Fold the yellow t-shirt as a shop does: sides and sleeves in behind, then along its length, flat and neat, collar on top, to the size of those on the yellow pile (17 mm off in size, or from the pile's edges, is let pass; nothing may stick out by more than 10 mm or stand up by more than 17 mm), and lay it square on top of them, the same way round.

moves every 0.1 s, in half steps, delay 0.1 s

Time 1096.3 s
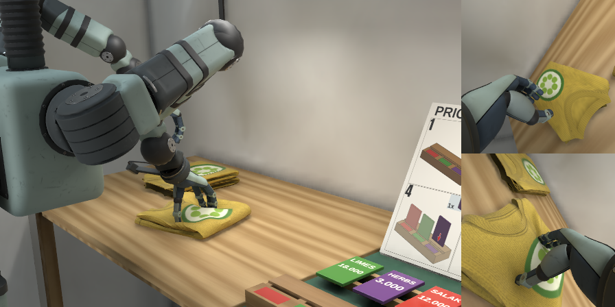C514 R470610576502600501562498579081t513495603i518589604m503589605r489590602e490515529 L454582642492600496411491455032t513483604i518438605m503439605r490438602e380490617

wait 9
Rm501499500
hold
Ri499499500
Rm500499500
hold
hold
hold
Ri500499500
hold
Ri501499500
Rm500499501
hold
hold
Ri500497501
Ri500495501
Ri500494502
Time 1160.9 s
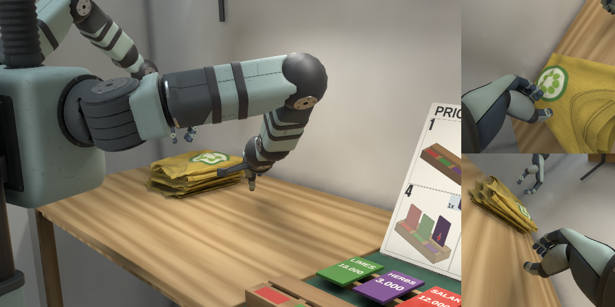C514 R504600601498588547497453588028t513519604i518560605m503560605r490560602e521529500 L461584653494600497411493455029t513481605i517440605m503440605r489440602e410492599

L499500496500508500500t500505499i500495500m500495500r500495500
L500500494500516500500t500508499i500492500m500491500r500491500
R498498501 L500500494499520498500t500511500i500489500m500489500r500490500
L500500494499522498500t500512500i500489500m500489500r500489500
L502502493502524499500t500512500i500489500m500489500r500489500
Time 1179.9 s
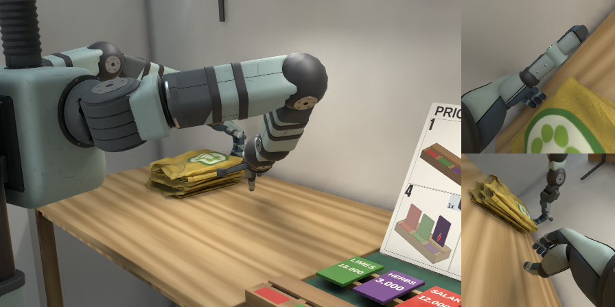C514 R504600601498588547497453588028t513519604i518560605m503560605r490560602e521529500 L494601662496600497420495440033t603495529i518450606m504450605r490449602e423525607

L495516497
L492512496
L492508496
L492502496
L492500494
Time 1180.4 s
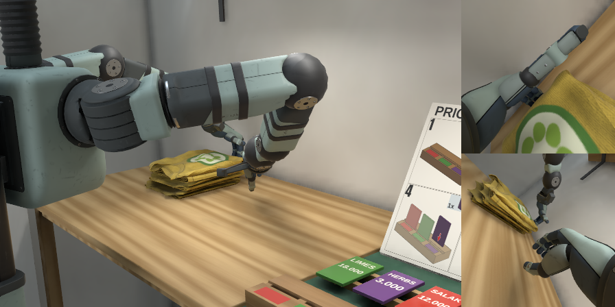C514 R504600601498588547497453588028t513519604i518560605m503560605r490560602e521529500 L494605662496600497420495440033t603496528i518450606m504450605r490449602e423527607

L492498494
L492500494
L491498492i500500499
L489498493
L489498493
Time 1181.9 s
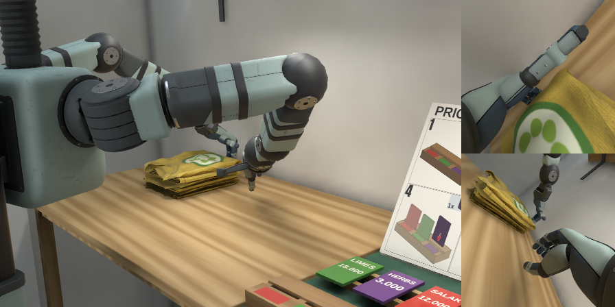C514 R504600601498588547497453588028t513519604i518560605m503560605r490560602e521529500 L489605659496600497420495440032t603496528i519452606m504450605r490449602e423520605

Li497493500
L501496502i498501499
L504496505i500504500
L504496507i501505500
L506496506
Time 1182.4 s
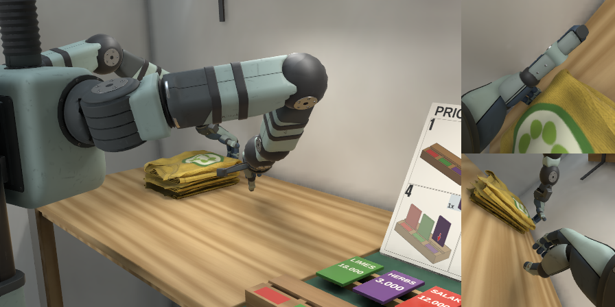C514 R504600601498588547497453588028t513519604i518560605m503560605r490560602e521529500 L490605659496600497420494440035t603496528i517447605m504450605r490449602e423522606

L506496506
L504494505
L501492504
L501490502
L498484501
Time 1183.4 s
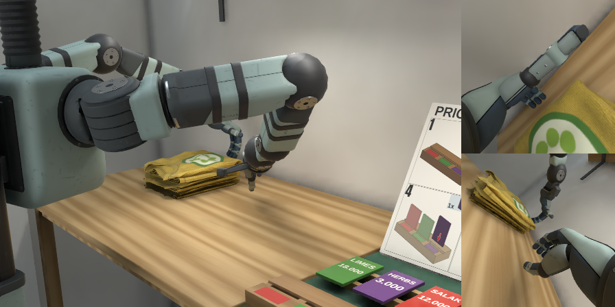C514 R504600601498588547497453588028t513519604i518560605m503560605r490560602e521529500 L492598661496600497420495440033t603496528i518450606m504450605r490449602e422520606

L492468501500502500500
L489470498500504500500
L484472495500508500500
L482474496500510500500
L478476497500510500500
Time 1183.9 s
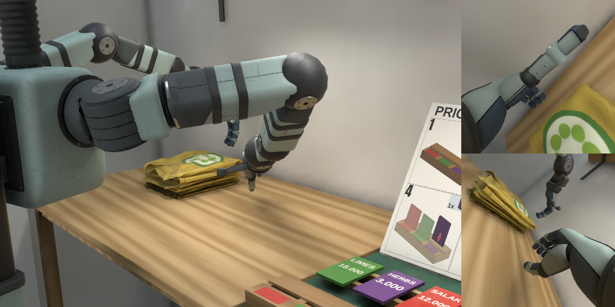C514 R504600601498588547497453588028t513519604i518560605m503560605r490560602e521529500 L491590661496600497418495442033t603496528i518450606m504450605r490449602e420514605

L477478495500512500500
L479480494500512500500
L482484498500508500500
L489490498500504500500
L493496498500502500500
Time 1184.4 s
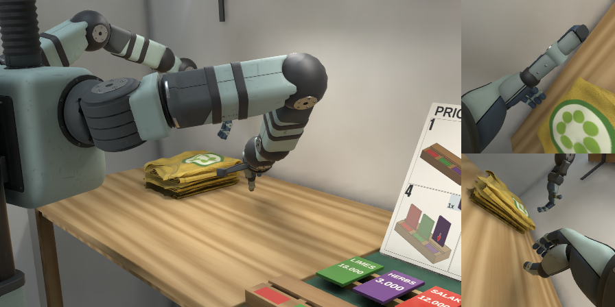C514 R504600601498588547497453588028t513519604i518560605m503560605r490560602e521529500 L486584660495600497413495451033t603496528i518450606m504450605r490449602e417507605

hold
L497498499
hold
hold
L489498498500502500500t492509525i500489500m500489500r500489500
L480496496500504500500t475515549
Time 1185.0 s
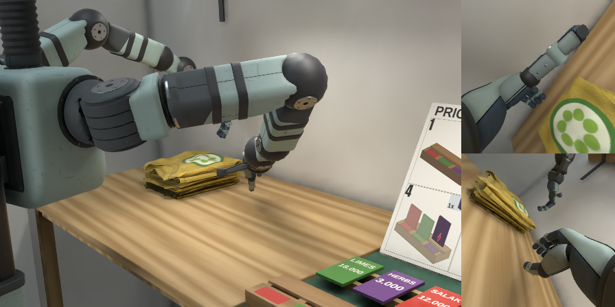C514 R504600601498588547497453588028t513519604i518560605m503560605r490560602e521529500 L486584660495600497413494452034t603496529i518450606m504450605r490449602e416507605

L475494496500506500500t452513563r500491500
L473494496500508500500t429500554
L469494496500510500500t430489533
L466492494500510500500t452487513
L466494493500510500500t477490503
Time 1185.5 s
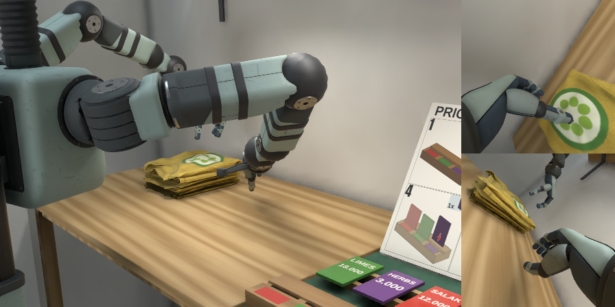C514 R504600601498588547497453588028t513519604i518560605m503560605r490560602e521529500 L479583659495600498409494458053t526505604i518439606m504439605r490439602e414502605

L464494493500510500500t493492500
L462492494498510501500t498492500
L462492494498510501500t499490500
L462494494501510502500t500489500
L464492493501510502500t500497500i500501500
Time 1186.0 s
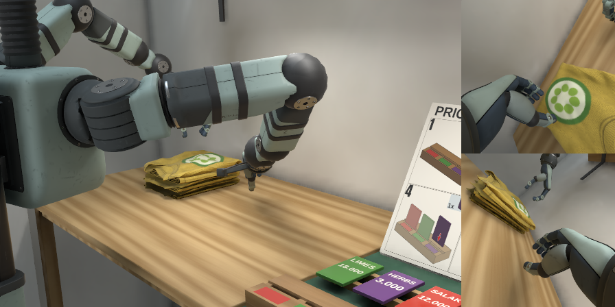C514 R504600601498588547497453588028t513519604i518560605m503560605r490560602e521529500 L470581657494600498406494467039t513491605i518439606m504439605r490439602e409497605

L466492493500510500500t501491499i500506499m500503499
L466494494500510500500t500498500i500500499m499500500
L468494494498510501500t500497500i500499500m499500500
L473494494498508501500t499498500m500499500
L475496494501506502500
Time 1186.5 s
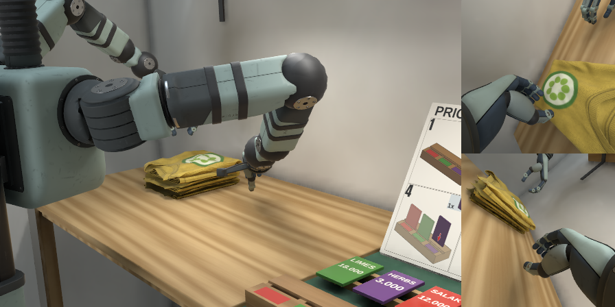C514 R504600601498588547497453588028t513519604i518560605m503560605r490560602e521529500 L461579656494600498403494476032t513484605i518440605m503440605r490439602e404493605

L480496496501506502500t500498500
L489496498
hold
hold
hold
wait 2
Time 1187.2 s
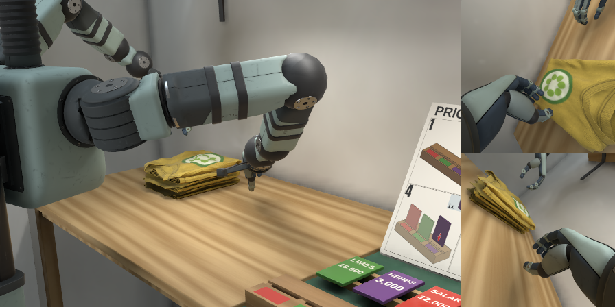C514 R504600601498588547497453588028t513519604i518560605m503560605r490560602e521529500 L458579655493600498402493479030t513482605i518439605m503440605r490439602e403491605

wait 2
R488492502494496500500
R479486505488494502500
R473482507486492503500 L497500499
R471482508485492501500
R467480509485492501500
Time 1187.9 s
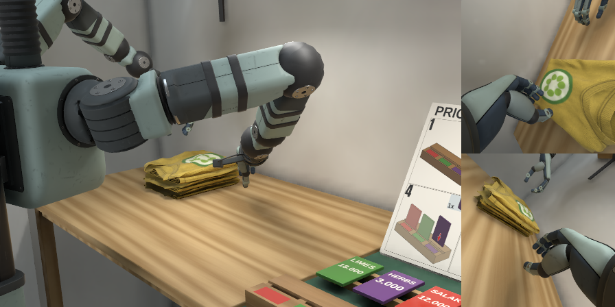C514 R500598602495592539493460592028t513519604i518560605m503560605r490560602e520525503 L458579655493600498403493479030t513482605i518439605m503440605r490439602e403491605

R467480509484490501500
R465478510482490502500
R465478510481490500500e484472535
R463480510481490500500
R464482512481488500500
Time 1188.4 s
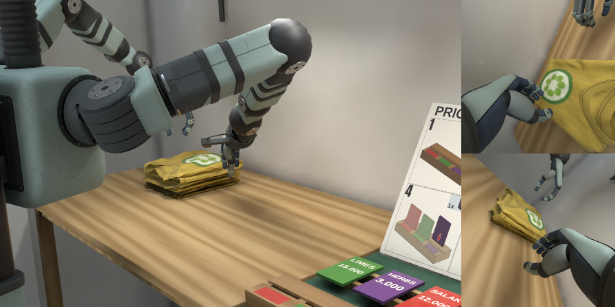C514 R491593604491597523485476596028t513519604i518560605m503560605r490560602e517516510 L458579655493600498403493479030t513482605i518439605m503440605r490439602e403491605

R462482513481488500500
R464484512480488498500
R465484514480488498500
R465488516480488498500
R467492515482488496500
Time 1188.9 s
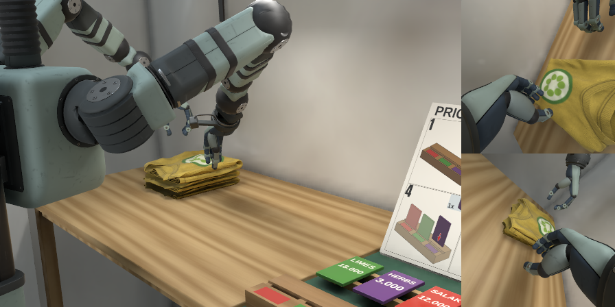C514 R481589607490599504474494596028t513519604i518560605m503560605r490560602e510508521 L458579655493600498403493479030t513482605i518439605m503440605r490439602e403491605

R470494517484486495500
R470496518484486495500
R470498518483486493500
R469500521483484493500
R469502521483482493500
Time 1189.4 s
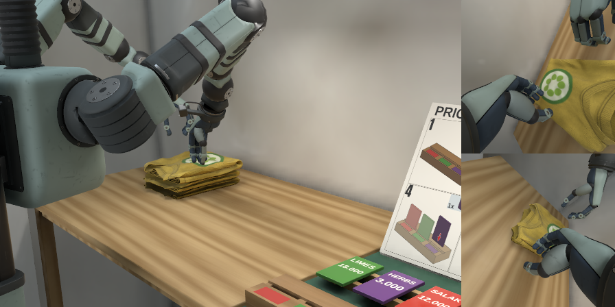C514 R474588612496599486462511592028t513519604i518560605m503560605r490560602e500503534 L458579655493600498403493479030t513482605i518439605m503440605r490439602e403491605

R471502520484482491500
R473502520486484490500
R474502517487484492500
R479504513487486494500
R483504512489490493500
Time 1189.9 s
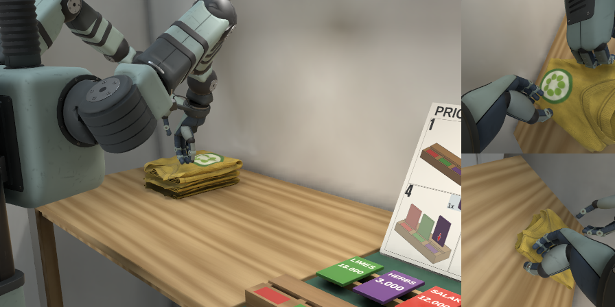C514 R467589617507596472449528582028t513519604i518560605m503560605r490560602e487504547 L458579655493600498402493479030t513482605i518439605m503440605r490439602e403491605

R486504509492492494500
R491504505494494496500
R494504502497498497500
R496506499
R497508499499500498500
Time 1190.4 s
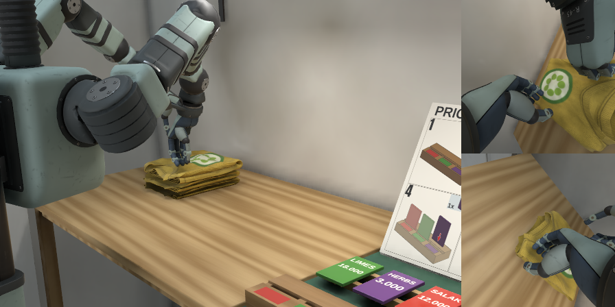C514 R464590620513593466446535577028t513519604i518560605m503560605r490560602e480505553 L458579655493600498402493479030t513482605i518439605m503440605r490439602e403491605

R499512498497500497500
R499512498
R497514499
R497514499
R499514498
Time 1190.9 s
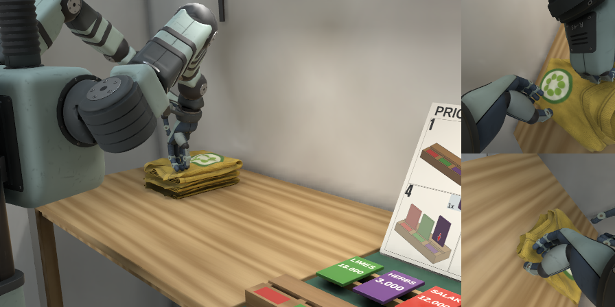C514 R464594620514593465447537576028t513519604i518560605m503560605r490560602e478507555 L458579655493600498402493479030t513482605i518439605m503440605r490439602e403491605

R501512497499500498500
R499510496
R499510496
R501506496
R503500495
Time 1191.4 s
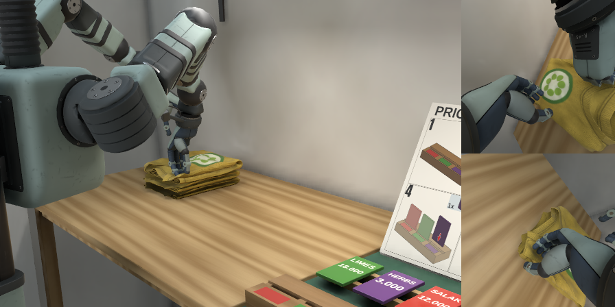C514 R464597620515592465447538576028t513519604i518560605m503559605r490560602e478509556 L458579655493600498402493479030t513482605i518439605m503440605r490439602e403491605

R504498492
R505498490m500500501
R504500488
R504500488
R505498490
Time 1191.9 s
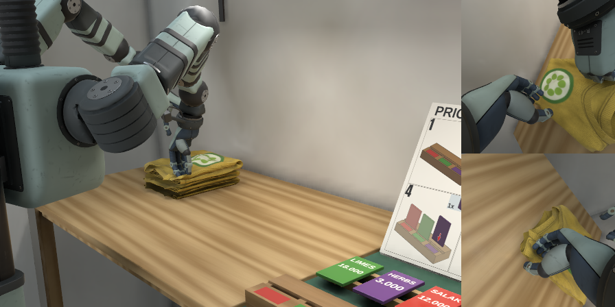C514 R465597618515592465447537576028t513519604i518560605m503560606r490560602e479509555 L458579655493600498402493479030t513482605i518439605m503440605r490439602e403491605

R504498492
hold
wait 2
R501500496 L497498497
R502500493 L495498497500498500500
R504498492m500500499 L494498500502496499500
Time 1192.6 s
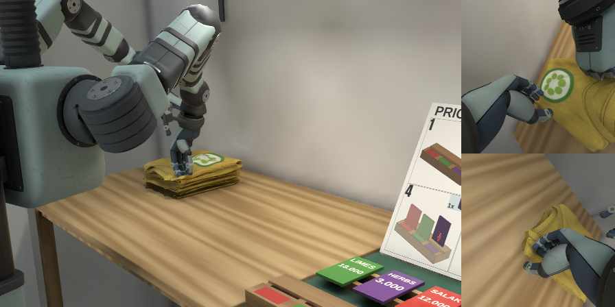C514 R465597617515592465447537576028t513519604i518560605m503560606r490560602e480508555 L458579655493600498403493479030t513482605i518439605m503440605r490439602e403491605

L492498501501494497500e506504498
R501492496 L492500501e504504501
R499486496501500502500 L492500501500496500500
R499480496501502502500 L491500499500496500500
R499476496503504501500 L491500499500494500500
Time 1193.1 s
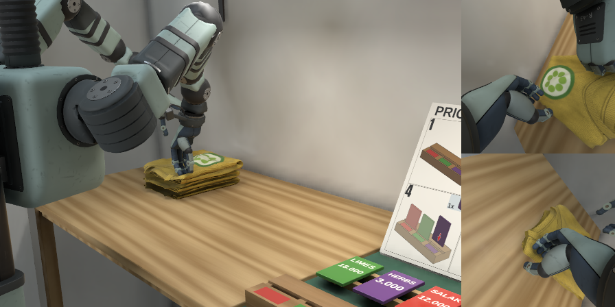C514 R466595617514593465447537576028t513519604i518560605m503560605r490560602e481507554 L456579656494600498403494475030t513482605i518439605m503440605r490439602e403491604

R501476496503504501500 L492500501500494500500
R501482497503504503500 L490502501502494499500
R501488497505504503500 L490502501501494497500
R503490497505506503500 L490502501
R508492497505512503500 L489502499500496500500
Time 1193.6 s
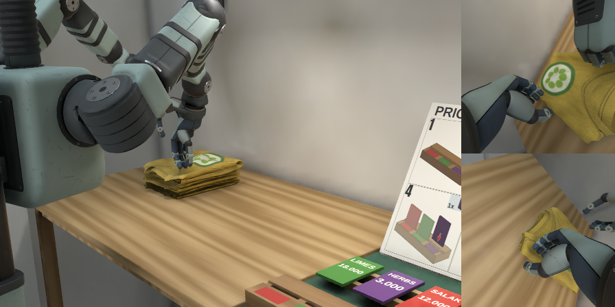C514 R466591616511594467449534579028t513519604i518560605m503560605r490560602e482504551 L453580657495600498405495469030t513482605i518439605m503440605r490439602e402490604

R512494498507516502500e523508488 L487502500500494500500
R516496499510520503500e528508484 L488502502502494499500
R518496498510522505500 L490504501502494499500
R523496499510526503500 L489504499499494498500
R525496498511530502500 L487504500499494498500
